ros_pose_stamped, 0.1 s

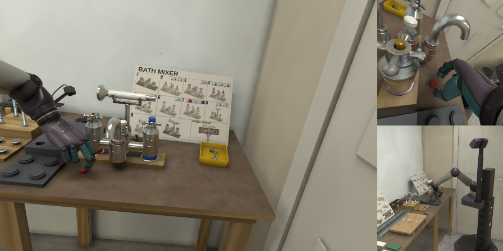R 497 135 40, 17 -6 -98, -13 -99 4, 36, tips 15 22 124, 24 72 125, 6 73 124, -10 40 65, -21 39 59. Base. Camera 35 -284 407, 90 23 -36, 29 -95 12
pose: {position: {x: 0.4968, y: 0.1352, z: 0.0401}, orientation: {x: 0.994, y: -0.063, z: 0.086, w: 0.024}}
gripper: {position: 0.0359}
thumb: {thumb_x: 0.0150, thumb_y: 0.0216, thumb_z: 0.1240}
index: {index_x: 0.0237, index_y: 0.0720, index_z: 0.1247}
middle: {middle_x: 0.0060, middle_y: 0.0729, middle_z: 0.1245}
ring: {ring_x: -0.0099, ring_y: 0.0401, ring_z: 0.0655}
little: {little_x: -0.0211, little_y: 0.0389, little_z: 0.0593}
base: {forward: 0.0000, left: 0.0000, turn_left: 0.000}

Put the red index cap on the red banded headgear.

pose: {position: {x: 0.4967, y: 0.1355, z: 0.0396}, orientation: {x: 0.994, y: -0.063, z: 0.086, w: 0.026}}
gripper: {position: 0.0402}
thumb: {thumb_x: 0.0150, thumb_y: 0.0192, thumb_z: 0.1241}
index: {index_x: 0.0237, index_y: 0.0744, index_z: 0.1250}
middle: {middle_x: 0.0060, middle_y: 0.0746, middle_z: 0.1248}
ring: {ring_x: -0.0099, ring_y: 0.0402, ring_z: 0.0665}
little: {little_x: -0.0208, little_y: 0.0389, little_z: 0.0593}
base: {forward: 0.0001, left: -0.0001, turn_left: 0.000}
